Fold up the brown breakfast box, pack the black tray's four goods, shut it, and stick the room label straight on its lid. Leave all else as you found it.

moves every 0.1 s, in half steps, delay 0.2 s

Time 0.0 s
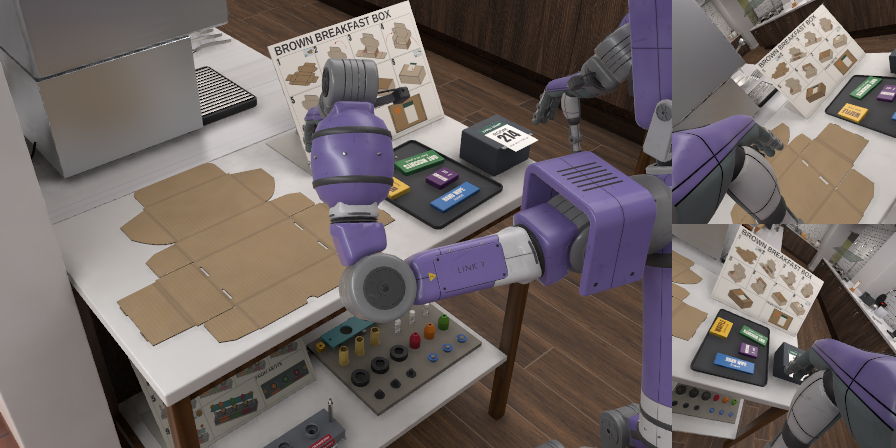C536 R600664545500600500465500594096t515488623i521606624m504606625r487607622e669619567 L500660515500600500536500407096t515512623i521394624m504394625r487393622e514666443

hold
B500501500
B499503502
B499507503
B498511505
B498514506
B497517508
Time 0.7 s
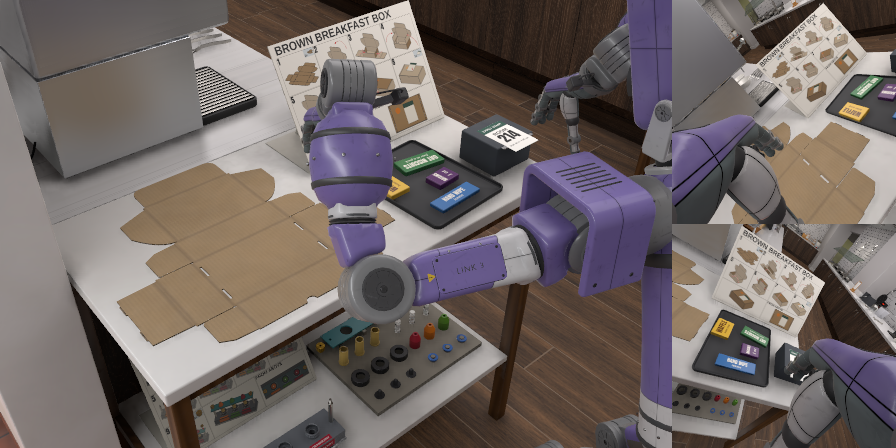C536 R599664544500600500464500593096t515488623i521606624m504606625r487607622e667619567 L499660514500600500536500407096t515512623i521394624m504394625r487393622e513666442

B496521509
B496524511
B495526512
B495529514
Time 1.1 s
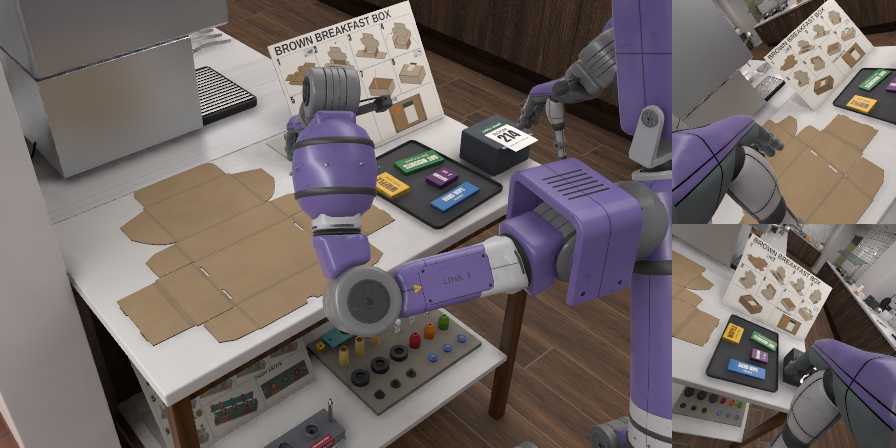C536 R591664540500600500462500593096t515488623i521606624m504606625r487607622e659619563 L491660507500600500538500408096t515512623i521394624m504394625r487393622e507666435

B494531514
B494533515
B493535516
B493537517
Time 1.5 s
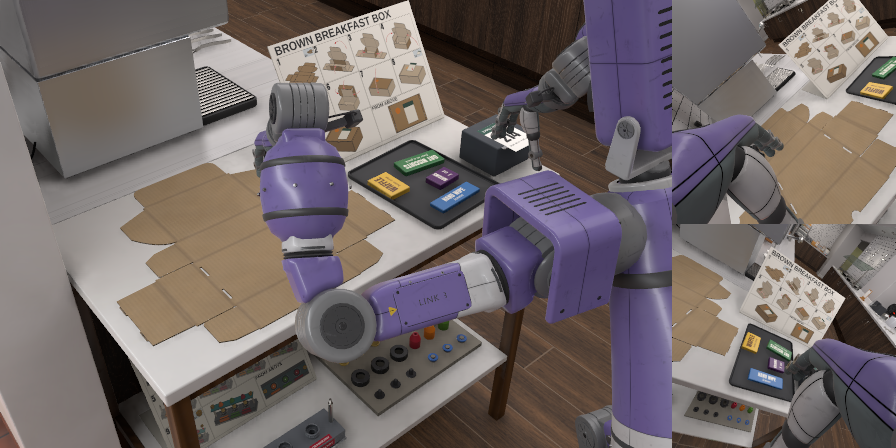C536 R577664531500600500459500591096t515488623i521606624m504606625r487607622e645619558 L479660495500600500542500409096t515512623i521394624m504394625r487393622e498666424

B493538517
B493539518
B493539518
B493539518
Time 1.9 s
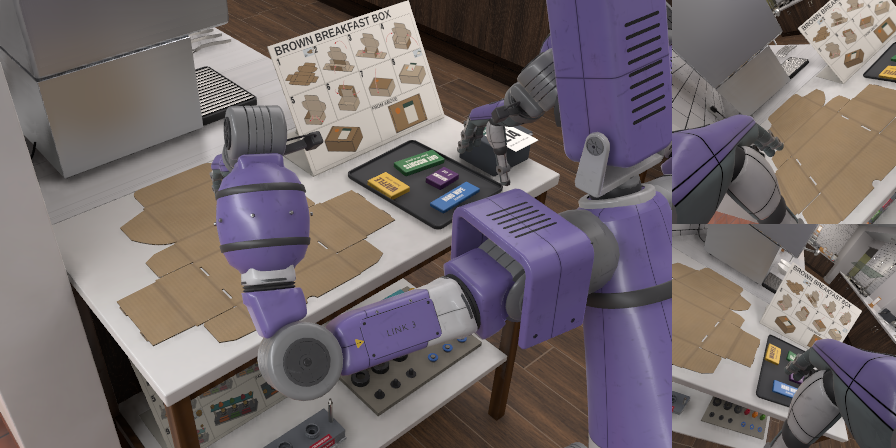C536 R561664520500600500454500589096t515488623i521606624m504606625r487607622e627619549 L465660479500600500546500411096t515512623i521394624m504394625r487393622e487666408

B492540518
B492541519
B493540518
B493538517
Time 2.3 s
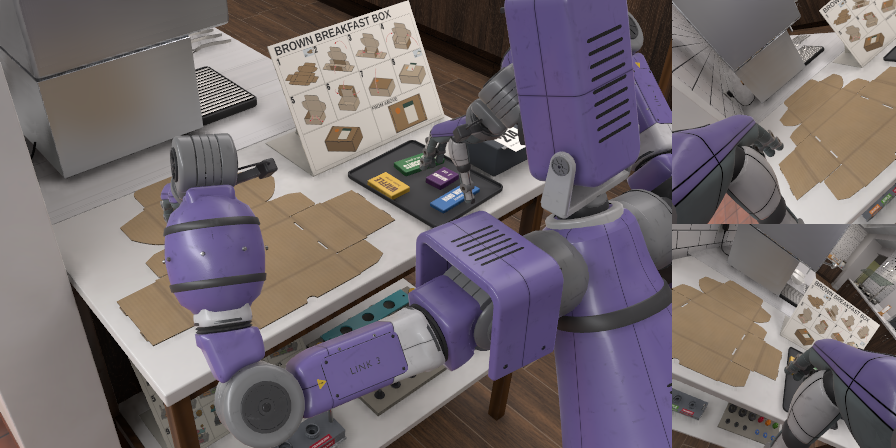C536 R544664506500600500450500586096t515488623i521606624m504606625r487607622e608619540 L450660460500600500551500414096t515512623i521394624m504394625r487393622e476666391

B493537517
B493536517
B494533515
B494532514
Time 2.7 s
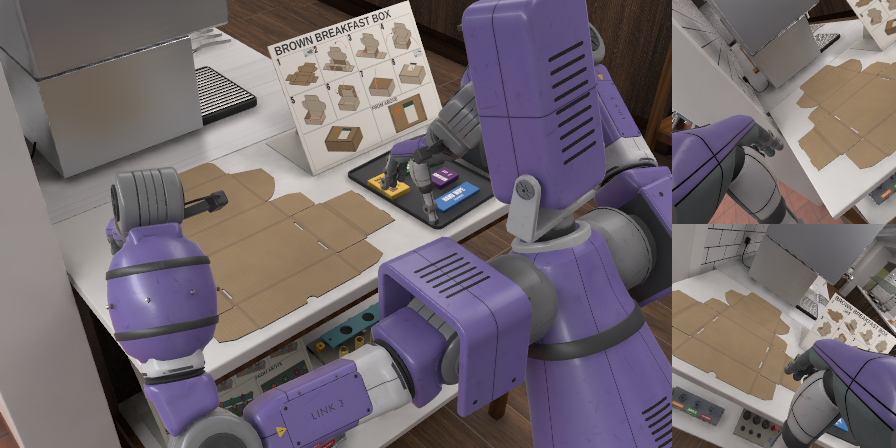C536 R527664492500600500445500584096t515488623i521606624m504606625r487607622e590619529 L436660441500600500555500417096t515512623i521394624m504394625r487393622e466666374

B495529513
B495527513
B496524511
B496521510
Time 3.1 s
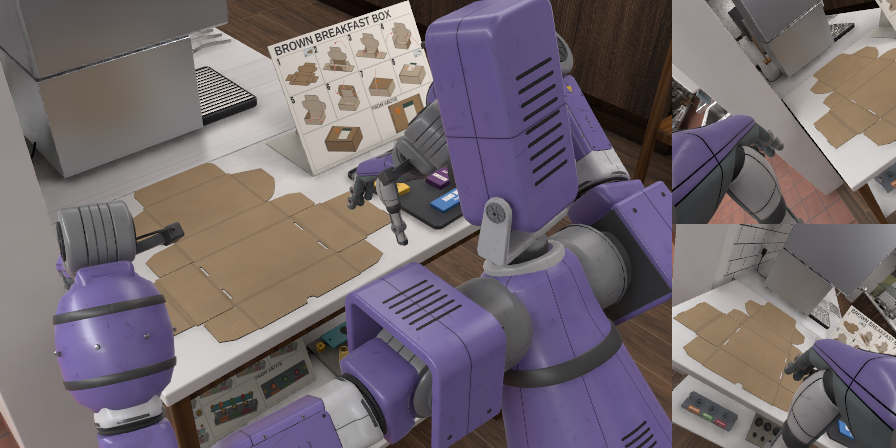C536 R514664480500600500442500581096t515488623i521606624m504606625r487607622e575619519 L426660425500600500559500419096t515512623i521394624m504394625r487393622e458666359

B497517508
B497514507
B498512505
B499509504
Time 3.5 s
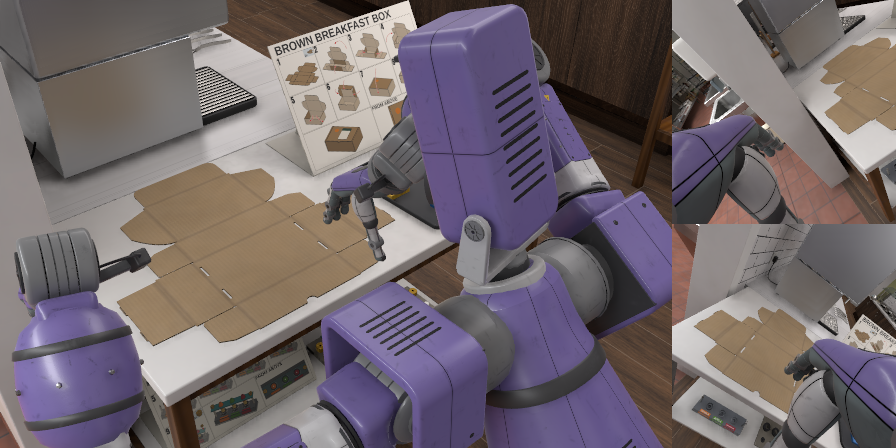C536 R506664471500600500439500579096t515488623i521606624m504606625r487607622e566619512 L419660414500600500561500421096t515512623i521394624m504394625r487393622e454666349

hold
hold
hold
hold
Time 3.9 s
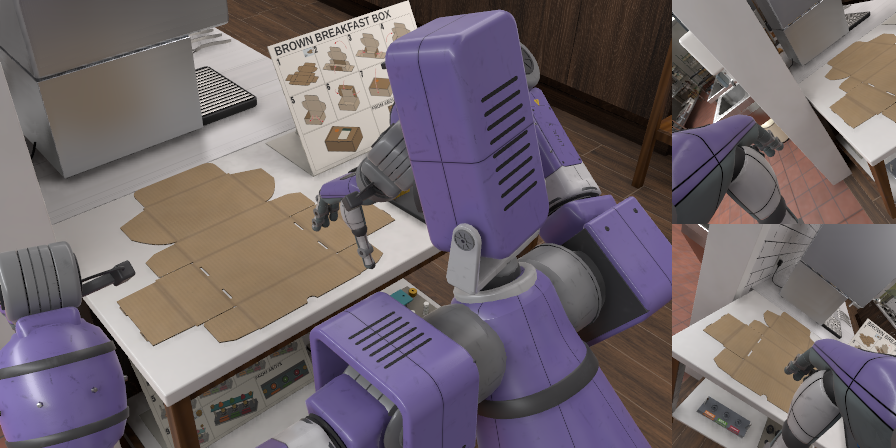C536 R502664467500600500438500579096t515488623i521606624m504606625r487607622e562619510 L416660409500600500562500422096t515512623i521394624m504394625r487393622e452666345

hold
hold
hold
L497504503502500499500
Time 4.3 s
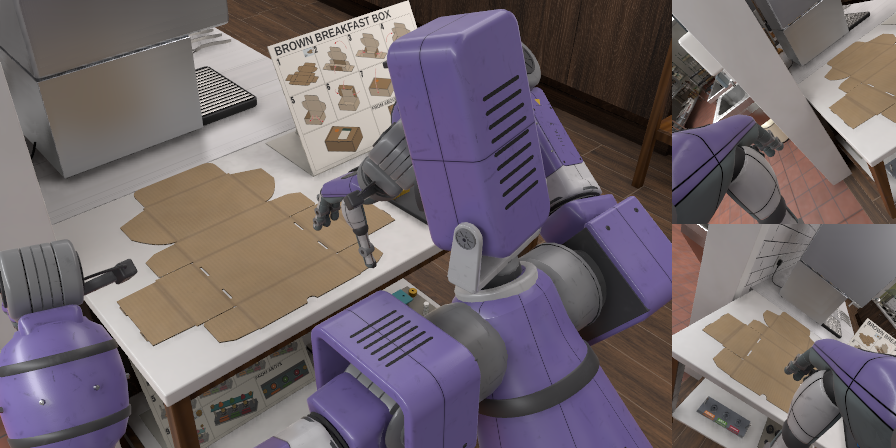C536 R503664468500600500438500579096t515488623i521606624m504606625r487607622e562619510 L416660409500600500562500422096t515512623i521394624m504394625r487393622e452666345

L493510504502500496500
L490518506505498493500
L488522508506498492500e497520508
L484528512506498489500e493524514
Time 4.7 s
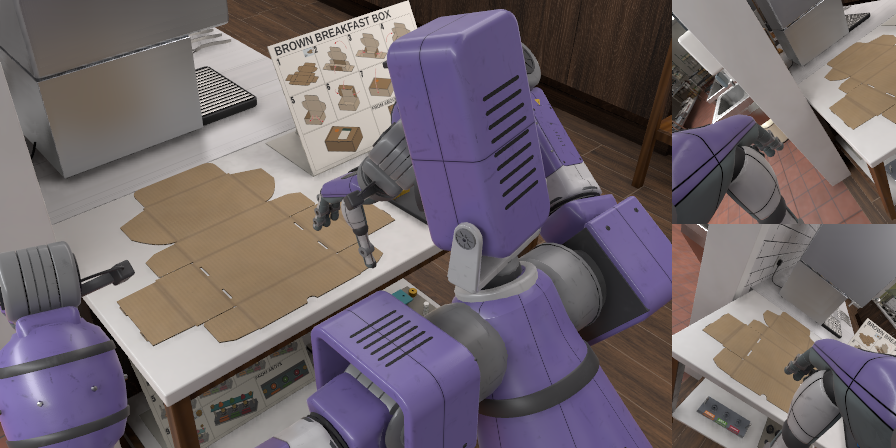C536 R503664468500600500438500579096t515488623i521606624m504606625r487607622e562619510 L416661410501600501562500422096t515512623i521394624m504394625r487393622e452666345

L480534517508500488500e495524512
L480540523508500488500e496526511
L481544527508500485500e493532519
L481548536510500484500e491532524
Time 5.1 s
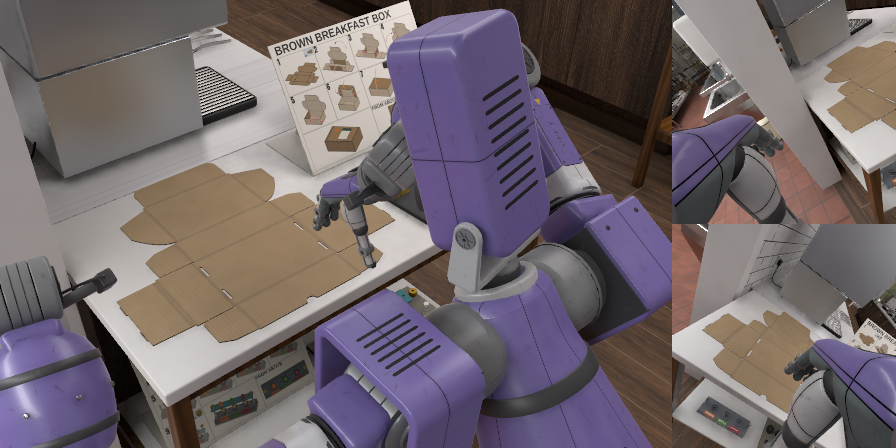C536 R503664468500600500438500579096t515488623i521606624m504606625r487607622e562619510 L413666413509599506563499422096t515512623i521394624m504394625r487393622e451670347

L483552544510502484500e491532526
L485556553508502482500e489532533
L486558563508504482500e486532542
L489558573508506485500e485532547
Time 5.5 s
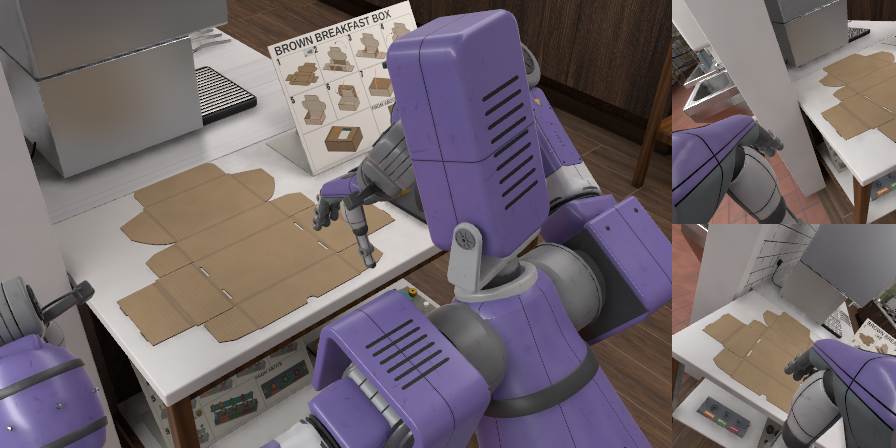C536 R503664468500600500438500579096t515488623i521606624m504606625r487607622e562619510 L409676420521597512562496422096t515512623i521394624m504394625r487393622e449676351

L496558581507506486500e484526551
L501556589505508488500e483522557
L506552598504510489500e483516563
L511548601501510492500e483508565
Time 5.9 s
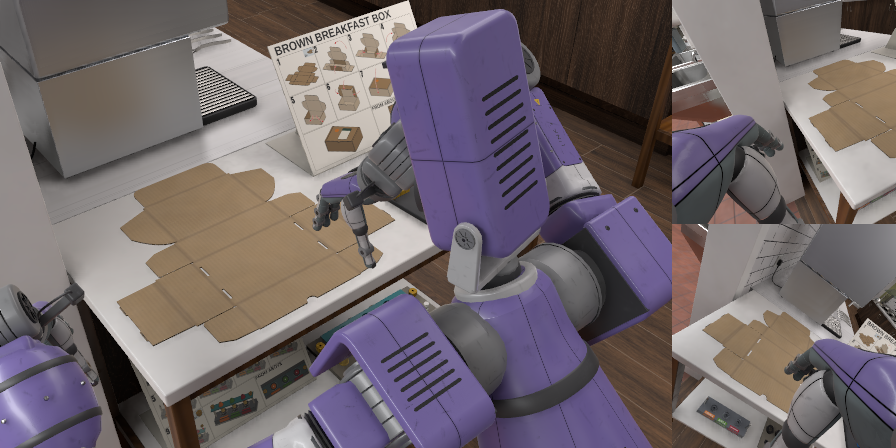C536 R503664468500600500438500579096t515488623i521606624m504606625r487607622e562619510 L408688435533593515558493419096t515512623i521394624m504394625r487393622e446682361

L516542600499510496500e484500564
L520538602497512497500e486494566
L520530596496512501500e487488567
L521524594494510505500e488482566
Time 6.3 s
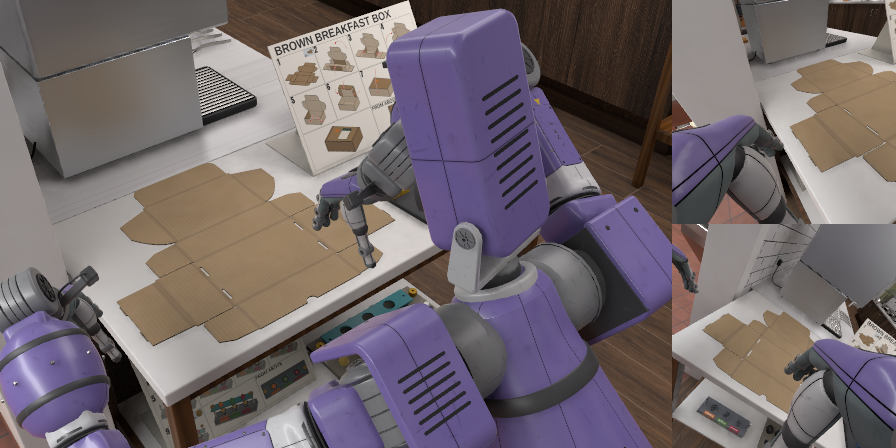C536 R503664468500600500438500579096t515488623i521606624m504606625r487607622e562619510 L410699456541590512551489415096t515512623i521394624m504394625r487393622e442684375

L520520586495510510500e490476562
L516514579492510512500e493468559
L514508570492510515500e495464558
L508504564492508518500e496462554
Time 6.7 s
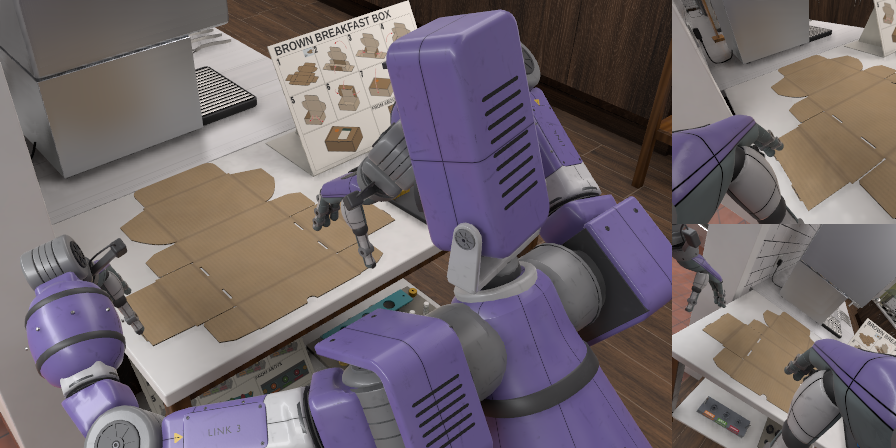C536 R503664468500600500438500579096t515488623i521606624m504606625r487607622e562619510 L415704476539592505544486411096t515512623i521394624m504394625r487393622e440680390

L503502556492506518500e500460545
L498496547492504518500e500456545
L494492539493504519500e503462534
L491490532493504519500e505466530
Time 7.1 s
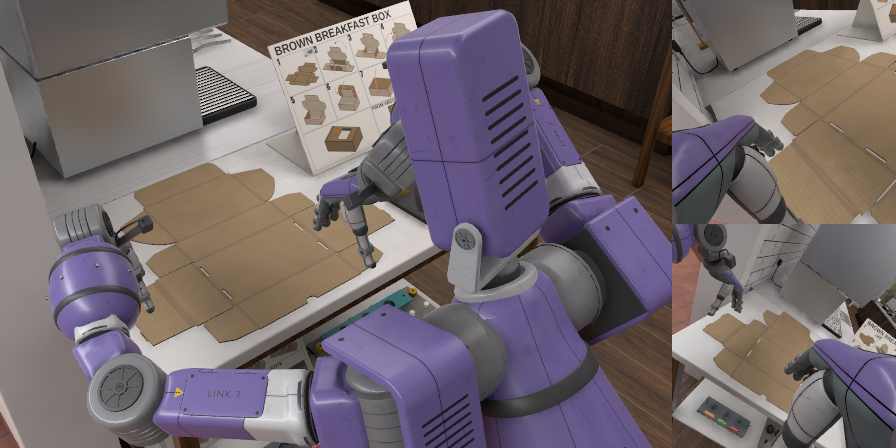C536 R503664468500600500438500579096t515488623i521606624m504606625r487607622e562619510 L416706489528596496539484409096t515512623i521394624m504394625r487393622e439672402

L490488525495502518500e504466523
L487488519496500517500e503468519
L489488515495500515500e504474517
L491488511496500511500e503482516
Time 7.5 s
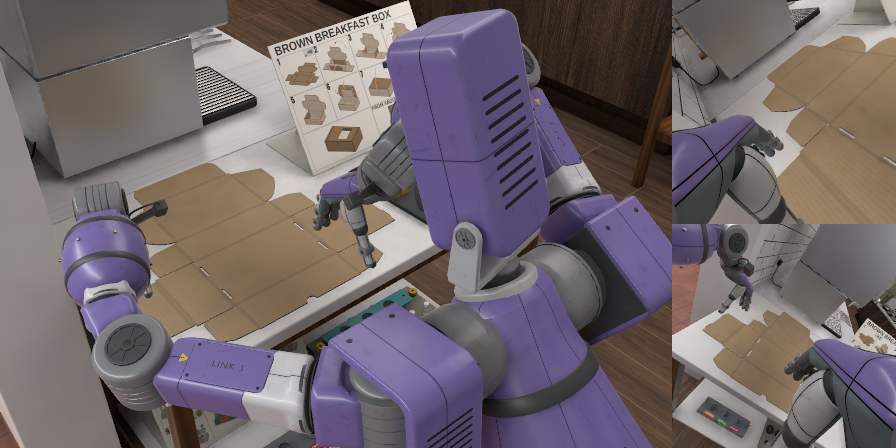C536 R503664468500600500438500579096t515488623i521606624m504606625r487607622e562619510 L414704496516598490539485409096t515512623i521394624m504394625r487393622e440664409

L492492509497502508500e505486509
L493496504e502488506
L498498501500500503500e500494500
L500498500
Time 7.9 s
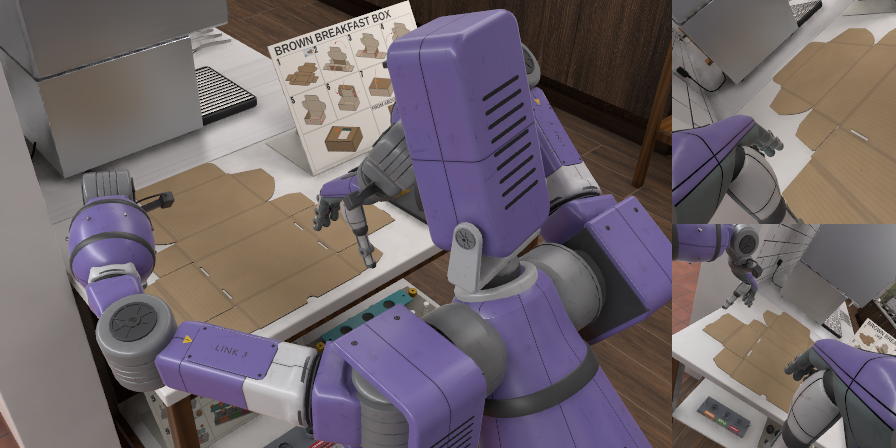C536 R503664468500600500438500579096t515488623i521606624m504606625r487607622e562619510 L411702499507599487540486410096t515512623i521394624m504394625r487393622e440660413

hold
hold
hold
R499502498497500500500
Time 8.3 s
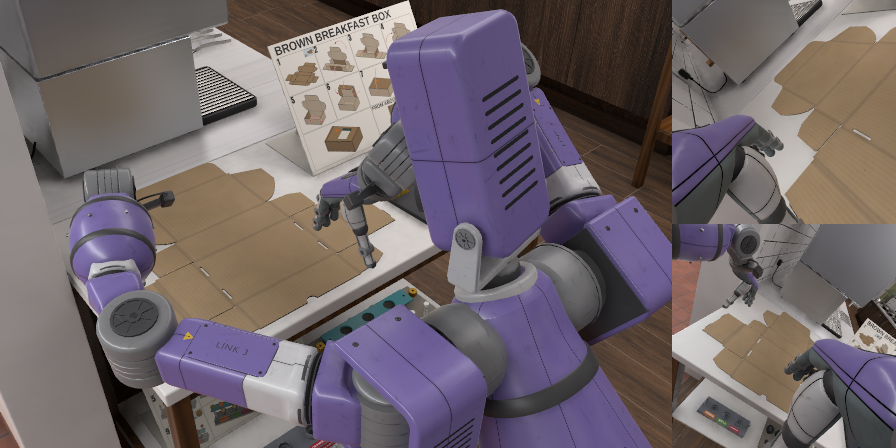C536 R503664468500600500438500579096t515488623i521606624m504606625r487607622e562619510 L411701499505599487540486410096t515512623i521394624m504394625r487393622e440659413

R499506493492502499500
R500510484482502500500
R496516474467504499500e502520514
R495520464456508498500e500530518
R495518454444512496500e501540523
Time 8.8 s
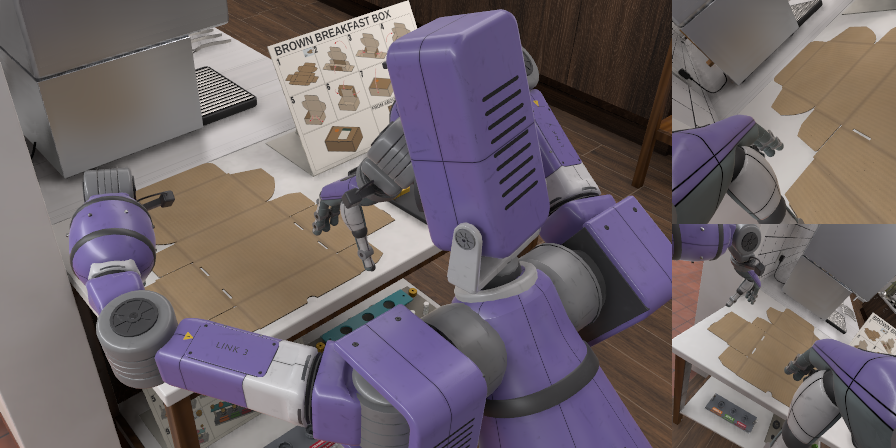C536 R503665466500600493439505579096t515488623i521606624m504606625r487607622e562621511 L411701499506599487540486410096t515512623i521394624m504394625r487393622e440659413

R494512444432516495500e502550527 L500502500
R492502436420520493500e504558529
R489488433409526490500e506570532
R484468439399534485500e512578532
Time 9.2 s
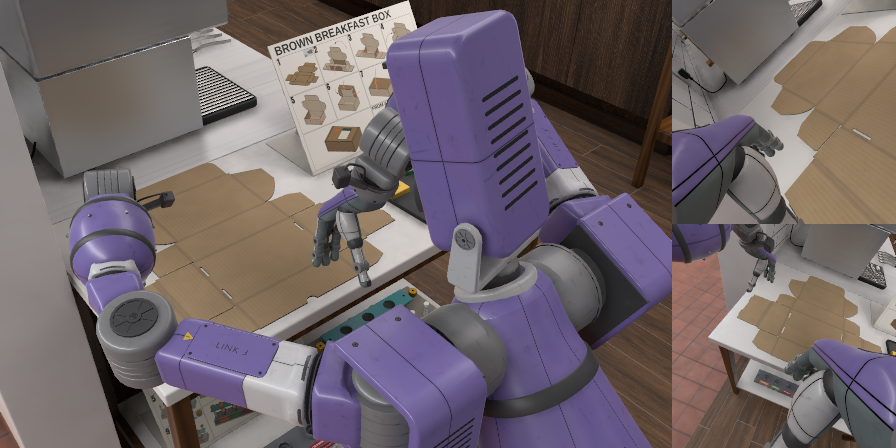C536 R502669455500590456446537575096t515488623i521606624m504606625r487607622e562629515 L411701499506599487540486410096t515512623i521394624m504394625r487393622e440659413

R478448450392540480500e516586531
R468426469381546473500e521592527
R456410501375548466500e529598525
R445402543364552457500e534604518
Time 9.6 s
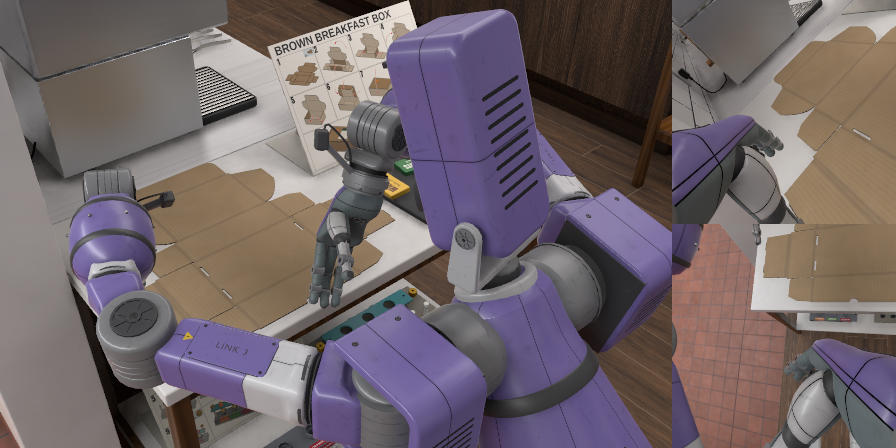C536 R498661440489539408467586540096t515488623i521606624m504606625r487607622e564644522 L411701499506599487540486410096t515512623i521394624m504394625r487393622e440659413

R433406590360554449500
R425424642354556442500
R423462689350554437500
R430510731346554436500
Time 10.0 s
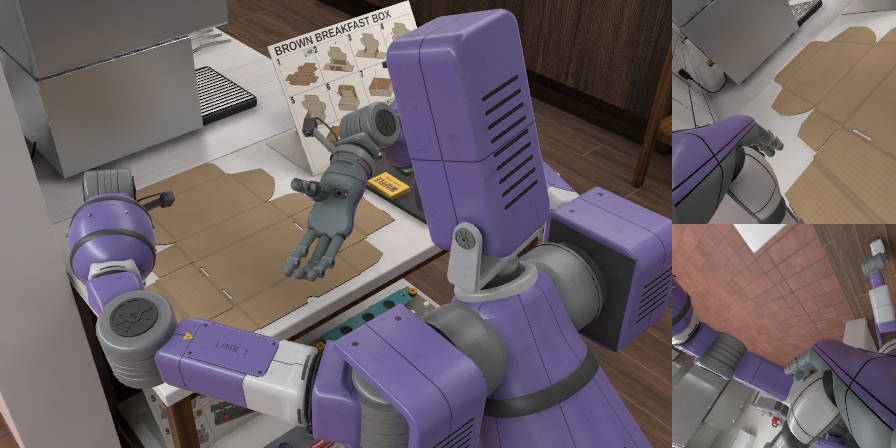C536 R485638448453459422496590456096t515488623i521606624m504606625r487607622e571665526 L411701499505599487540486410096t515512623i521394624m504394625r487393622e440659413

R442568763340554435500
R462620772340556438500
R477650756354556445500
R486652727373558449500
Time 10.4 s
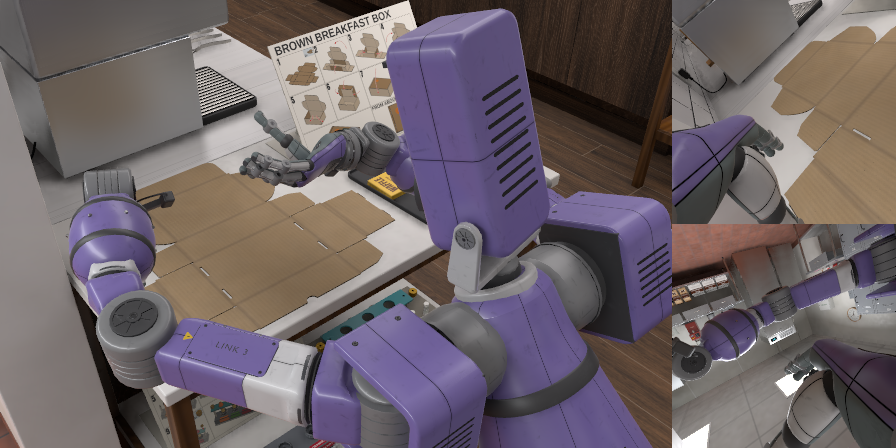C536 R469638497413452510488501401096t515488623i521606624m504606625r487607622e583686524 L411702499506599487540486410096t515512623i521394624m504394625r487393622e440659413

R493634692397556452500e502480509
R503612662414554453500e488460516
R518602636425550451500e483450517
R536590614432548453500e483444517
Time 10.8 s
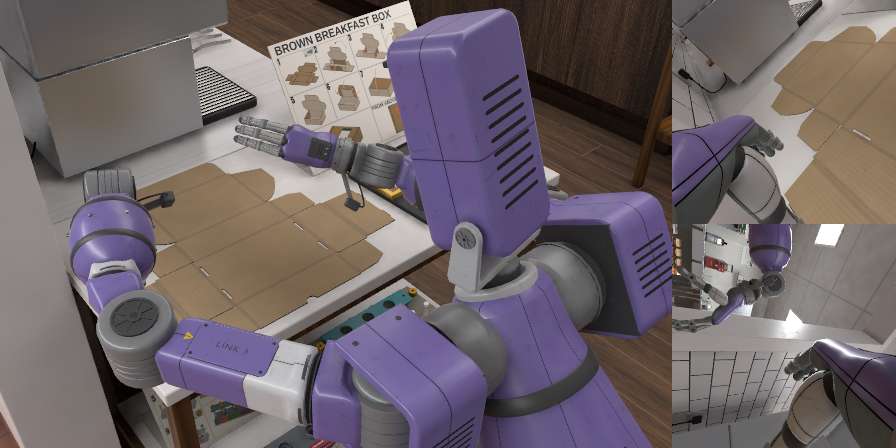C536 R466670547423521560443437448096t515488623i521606624m504606625r487607622e589690523 L411702499505599487540486410096t515512623i521394624m504394625r487393622e440659413

R550578591436544457500e483444514
R562568571439542458500e486444512
R566552548443538462500e489446509
R570540535446534465500e488450508
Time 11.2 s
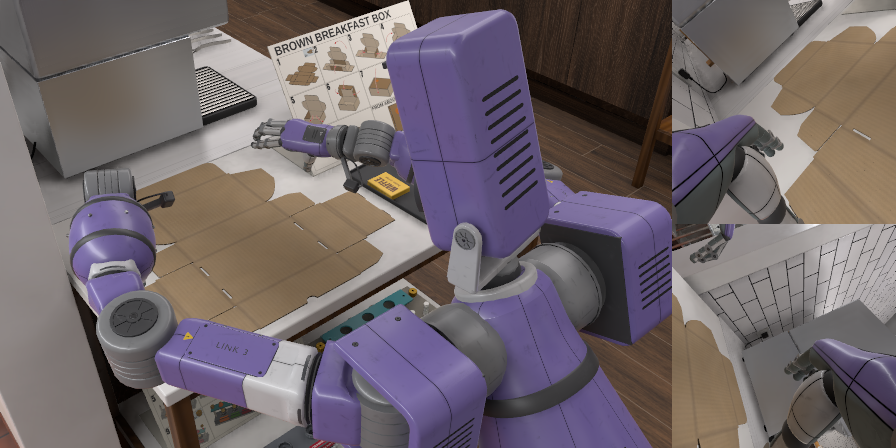C536 R474692572459572556414449504096t515488623i521606624m504606625r487607622e585679526 L411701499505599487540486410096t515512623i521394624m504394625r487393622e440659413

R568526520452530470500e491456505
R565516507456526474500e495458504
R558506500460522479500e495460504
R550498496464520481500e493466501
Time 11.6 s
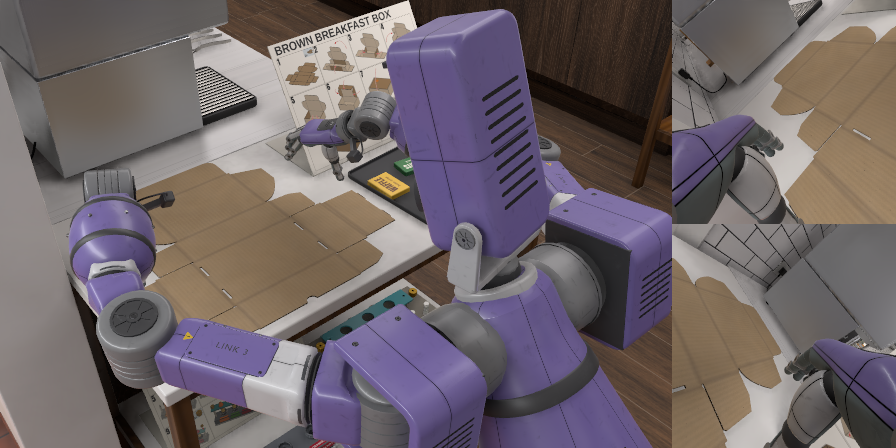C536 R489702579492596528411480541096t515488623i521606624m504606625r487607622e584669528 L411701499505599487540486410096t515512623i521394624m504394625r487393622e440659413

R542496493471516485500e496472501
R533494492477512488500e497478500
R526492493482508492500e502480499
R516492494488504495500
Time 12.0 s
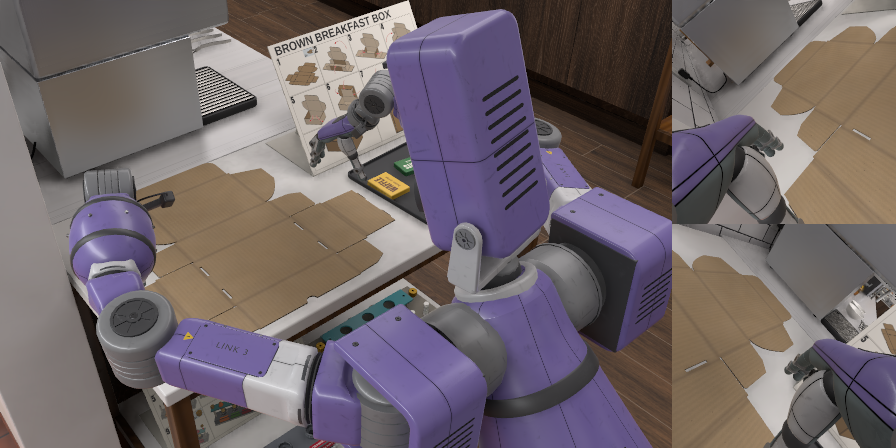C536 R501703577507600503417504555096t515488623i521606624m504606625r487607622e583662528 L411702499506599487540486410096t515512623i521394624m504394625r487393622e440659413

R510496496492504497500
hold
hold
hold
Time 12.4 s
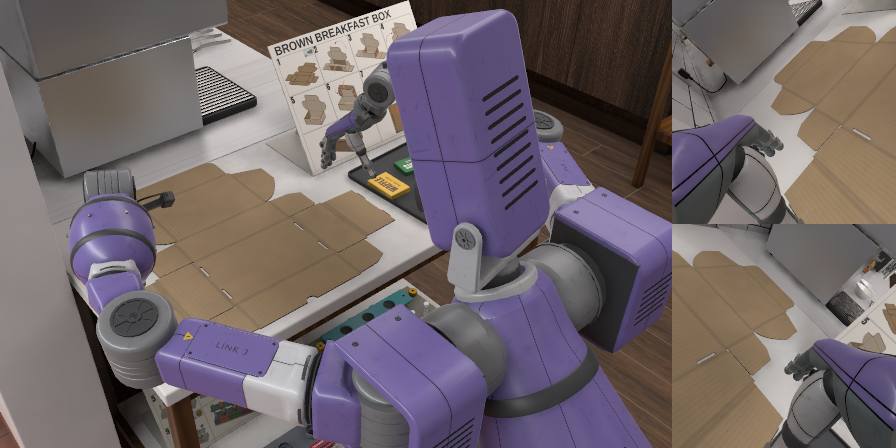C536 R505701575511599492420514558096t515488623i521606624m504606625r487607622e583659528 L411702499506599487540486410096t515512623i521394624m504394625r487393622e440659413

E489507
E464522
E431543
E405559
E398564
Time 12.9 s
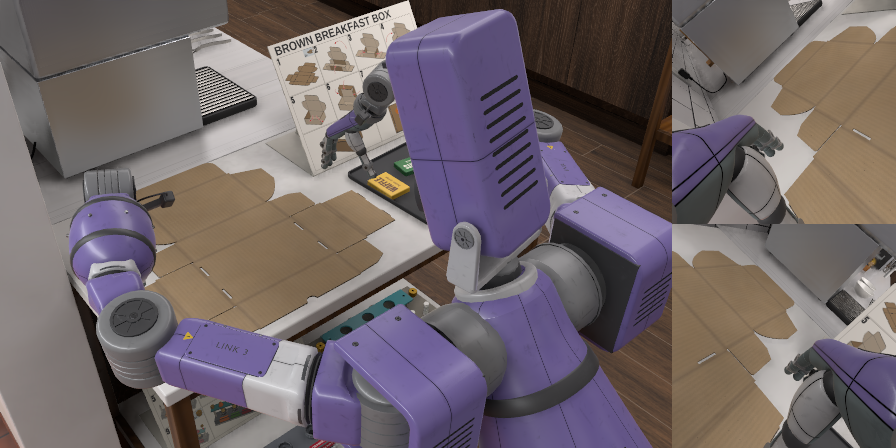C536 R505701575511599492420514558096t515488623i521606624m504606625r487607622e583659528 L411702499506599487540486410096t515512623i521394624m504394625r487393622e440659413

E413554
E444535
hold
hold
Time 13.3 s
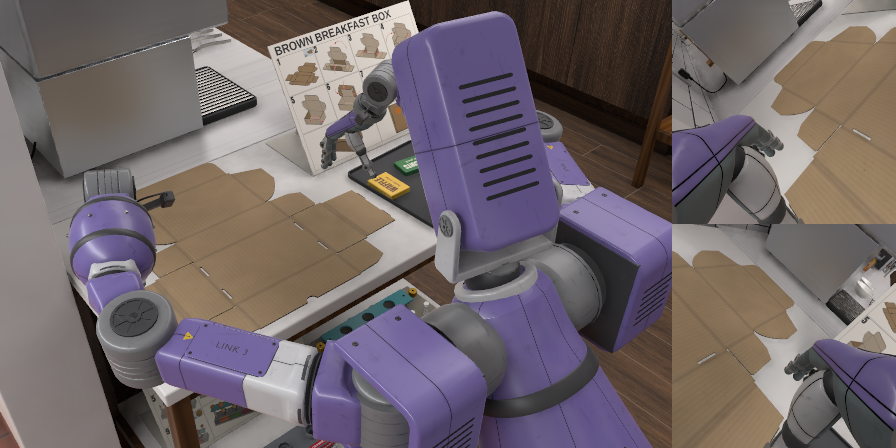C536 R505701575511599492420514558096t515488623i521606624m504606625r487607622e583659528 L411702499506599487540486410096t515512623i521394624m504394625r487393622e440659413

hold
hold
hold
hold
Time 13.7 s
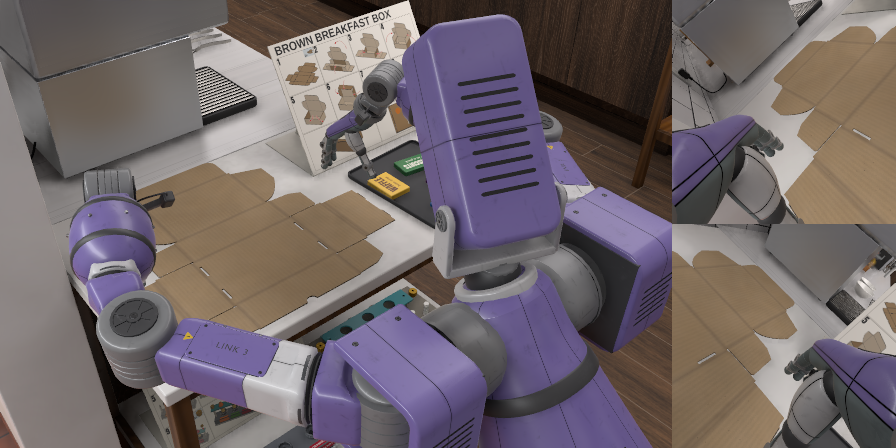C536 R505701575511599492420514558096t515488623i521606624m504606625r487607622e583659528 L411702499506599487540486410096t515512623i521394624m504394625r487393622e440659413

R500528500 L500526500
R499556502500498500500 L499554502
R499570504 L499570504
R497564503 L499566504
R497552501 L500554500
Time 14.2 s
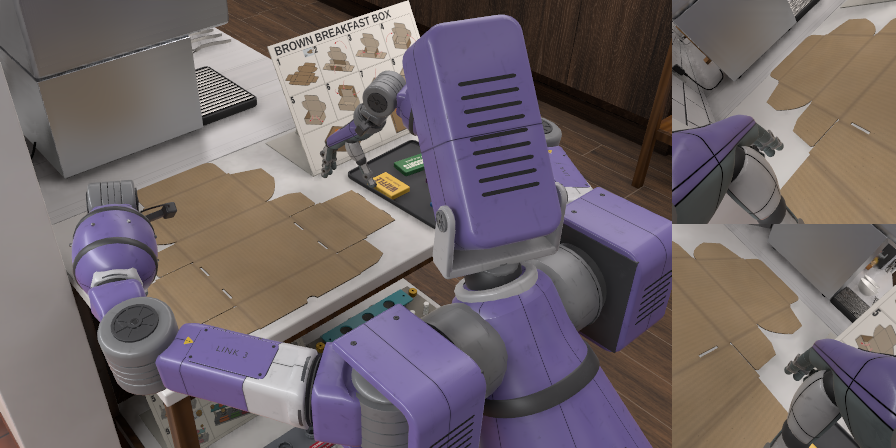C536 R505709575512599492420514558096t515488623i521606624m504606625r487607622e583662528 L411709499506599487540486410096t515512623i521394624m504394625r487393622e440662412

R500536500 L500536500
R500524500 L500524500
R500520500 L500520500
R500512500 L501512498
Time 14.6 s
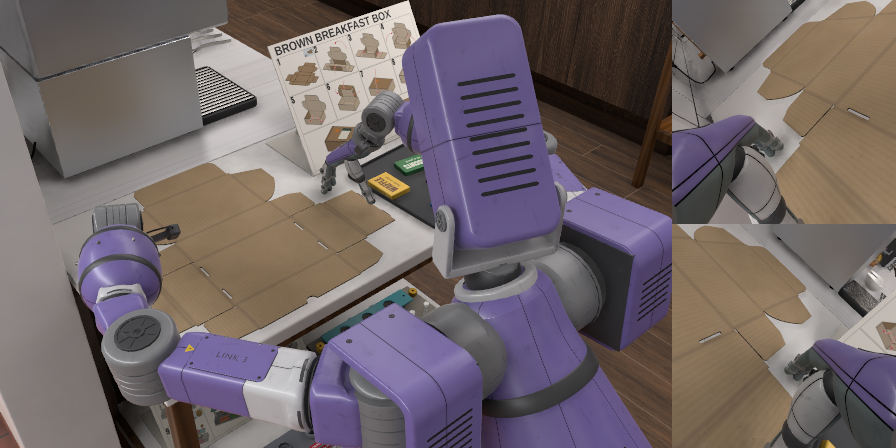C536 R505719576512599492419514558096t515488623i521606624m504606625r487607622e582667528 L411719499506599487540486410096t515512623i521394624m504394625r487393622e441667413

L500512500
hold
R500510500499500497500
Rm500502501 L501510498497500497500
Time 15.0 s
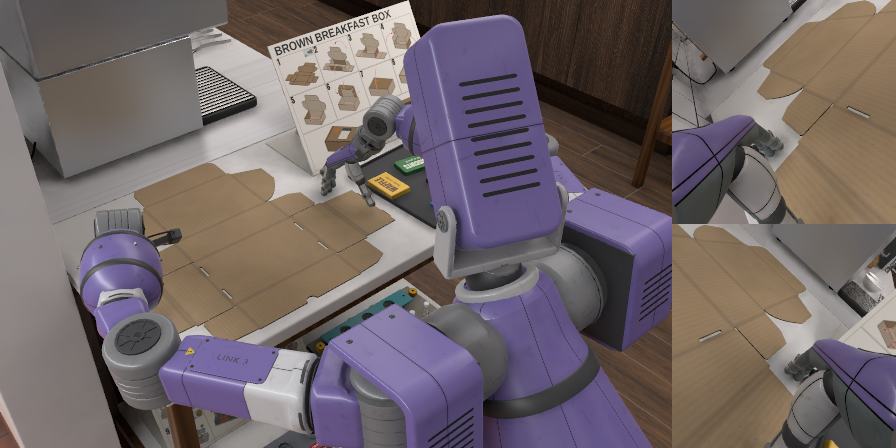C536 R505719576510599493419512558096t515488623i521606624m504605625r487607622e583668528 L411719499505599489541488409096t515512623i521394624m504395625r487393622e441668412

Lm500498501
R503510497 L503510497
R515506486 L513504485m501498501
R526500473e539494503 L524500472
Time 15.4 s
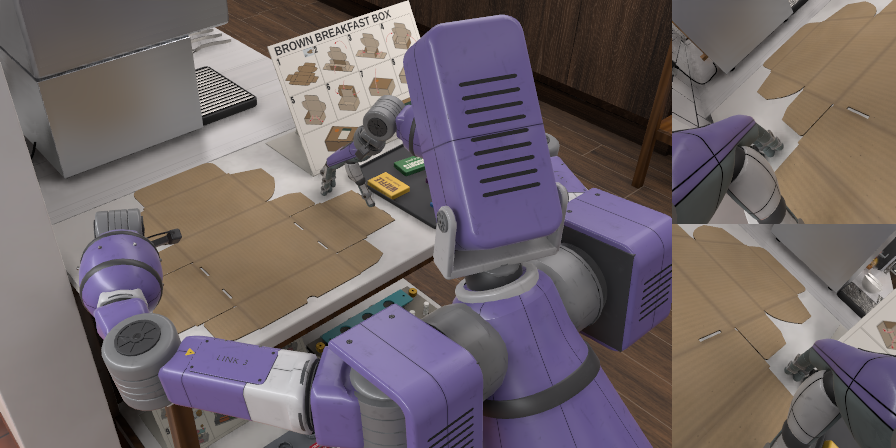C536 R505719576510599494419512558096t515488623i521606624m504605625r487607622e583668528 L411719499505599489541488409096t515512623i521394624m503394625r487393622e441668412

R527500469e539490503 L527500469
R524500472m501497501 L522500472m501503501
R527500469m501497500 L525502468m500503500
R535502457m501497500 L535502457e492490449
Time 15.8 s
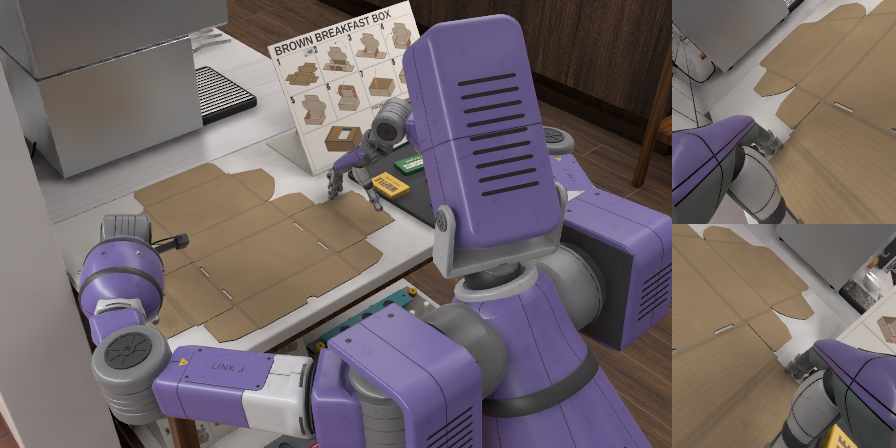C536 R509719571511599493419513558096t515488623i521606624m504609625r487607622e590668528 L415719495505599488541487410096t515512623i521394624m504391625r487393622e439668406

R546502444m501496500 L546502444m500504500
R553500436 L551500435m500504501
R556502434 L552502433m500504501
R553502436m500497501 L551502437
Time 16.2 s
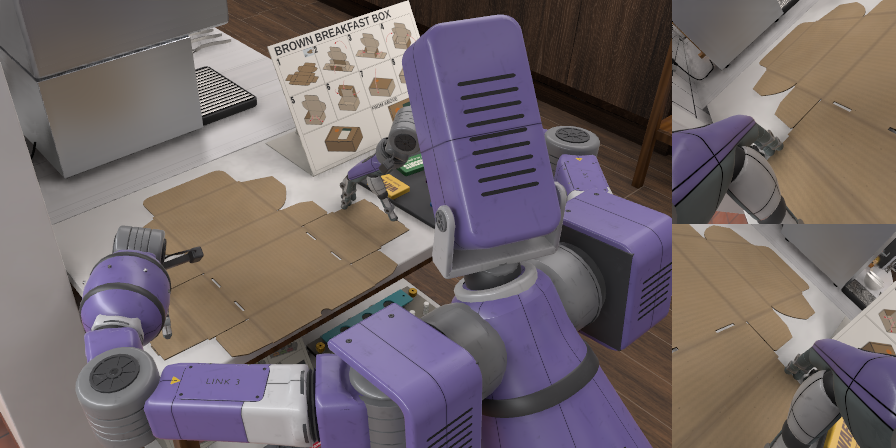C536 R517719561511599493419513558096t515488623i521606624m505607625r487607622e601667527 L423719485505599488541487409096t515512623i521394624m504392625r487393622e438666396

R547502440m499497501e556492485 L547504442
R540504450e542490487 L540504450
R528504465 L527504463
R520504479 L516504478
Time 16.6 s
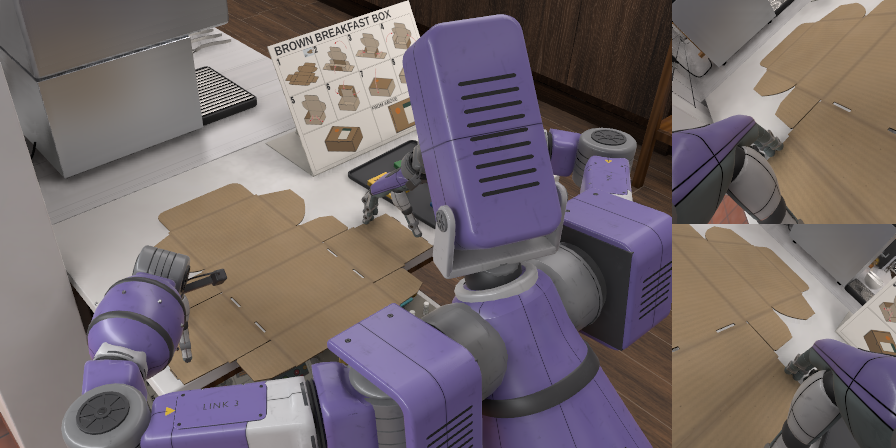C536 R528719548510599493419512558096t515488623i521606624m504606625r487607622e615667524 L433719472505599489541487409096t515512623i521394624m504394625r487393622e438666381

R509504491499502497500 L508504490
R503500499t500502501i500497501m500499501r500497500 L501500498t500498501i500503501m500502500r500503500
R495478509t500504501i500495501m500499500r500495500 L493478508t500492501i500508501m500501500r500508500
R485456514498496499500t500505501i500496501r500495500 L485456520501504498500t500488501i500511501r500512500
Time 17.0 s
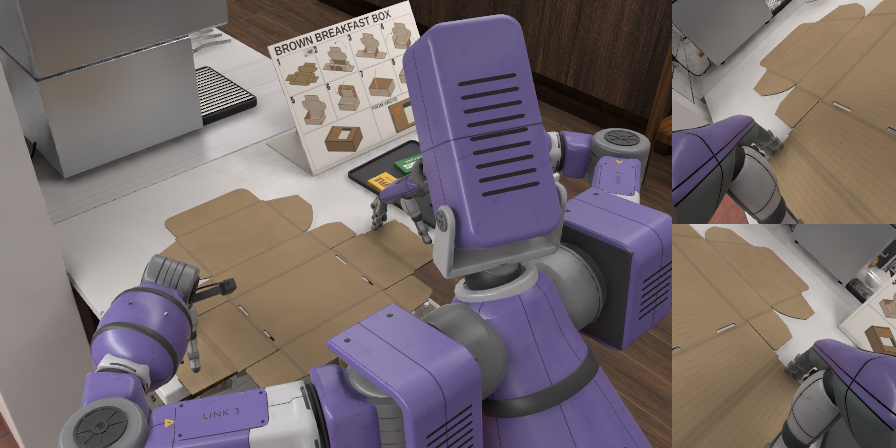C536 R531719544510599493420512558096t515488623i521606624m504607625r487607622e620666522 L437719468505599488540487409096t515512623i521394624m504393625r487393622e439666376

R467458491499478504500t500505501i500496501r500495500 L482458530515518499500t500487501i500512500r500512500
R454478459501458509500t500512503i500493502m500496501 L482478528530532499500i500511500r500512500
R451488444503446509500t500501500i500498500m500498500 L481490525537540497500i500512500m500499500r500512500
R450492441503444509500t500500499i500500499m500495500 L482492528539542496500t500497498i500512500r500512500
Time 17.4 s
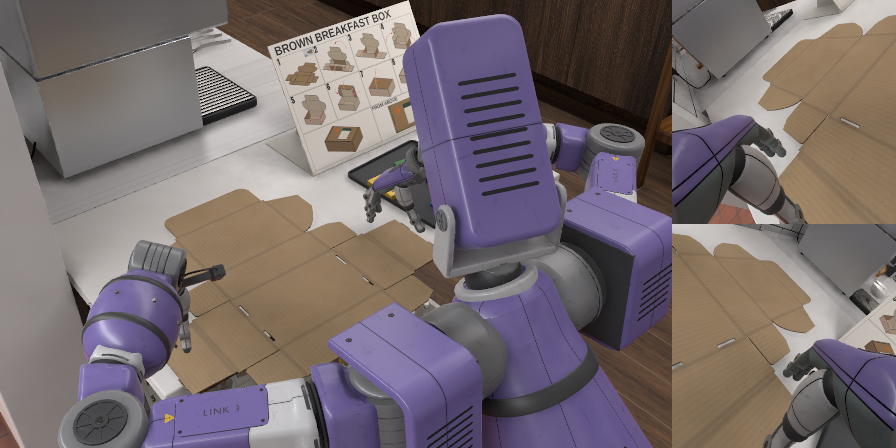C536 R526712543510599494414512549094t515493624i521600626m504606625r488600622e618664524 L434712472506600495532493405082t515498627i521408625m504394625r488407622e438665378

R450492441503444511500e474502508 L482492530541540497500t500492499i500511500r500512500
R451492439503444511500t500501500i500500499m500499500e470500509 L480494529540540499500t500489500i500505500r500505500
R453494432500444513500t500499500i500501500m500498500 L480494527540542499500t500489500i500504500r500504500
R459500421498446512500 L480494529540542499500t500497500i500503499m500503500r500492500
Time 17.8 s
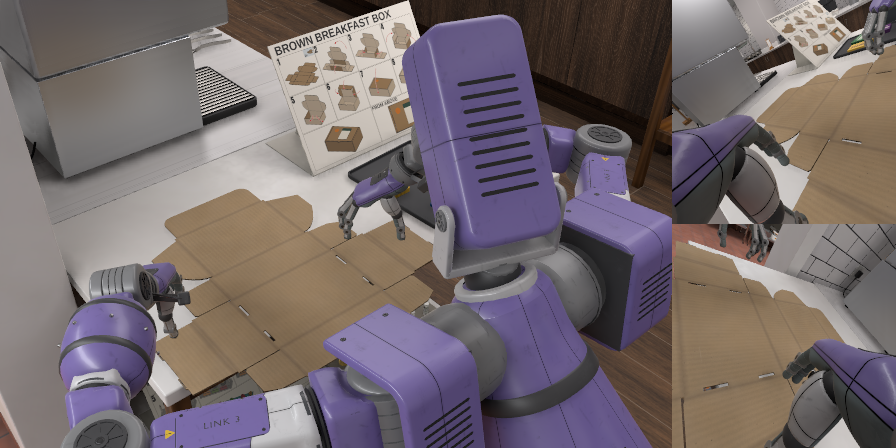C536 R516710530504600499401504511088t515496624i521598625m504600625r488599622e613665525 L431710479510597520503520402068t515491624i521423626m504393625r488423622e439668373

R465506408496446513500 L479496531540540499500t501484498i500512498m500509501r500493500
R468508399496444513500 L483496532541540497500t500499500i500501500m500505500r500503500
R471508398494444513500i500499500 L491506533537536497500t500499500i500497501m500507500r500505500e504544565
R472510402494448513500 L502518532530530499500m500510500r500505500e508540566
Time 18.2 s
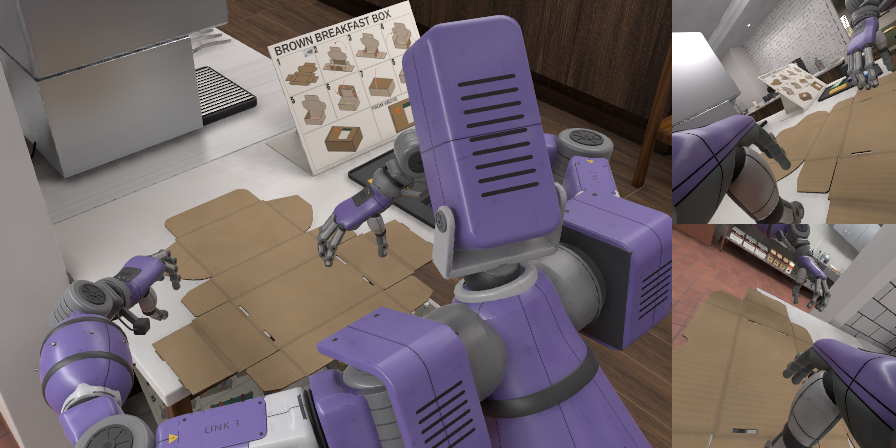C536 R507710512495600498405495470088t515496625i521599625m504599625r488599622e606668527 L426708486521588543475548416048t516478624i521431624m504399626r488417622e439676379

R473520423495464509500 L513532530518518502500m500512500r500503500e511540550
R476530452498480506500 L521538524m500512500e512536527
R485524476499492502500 L516528514500502500500m500512500e507520511
Lm500512500
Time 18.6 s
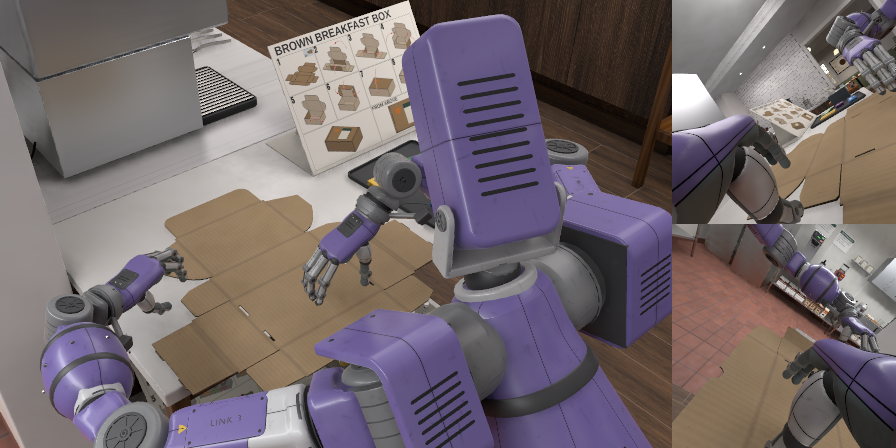C536 R501714494489599493420487442088t515496625i521598625m504599625r488599622e597673527 L428713493530579554462562431047t515481624i521426626m504411626r488424622e441685391

Lt500489498i500507499m500502499
Lt502472492i500515496m500504498
Lt500501500i500499500m500501500
Lt499512502i500492501m500504500
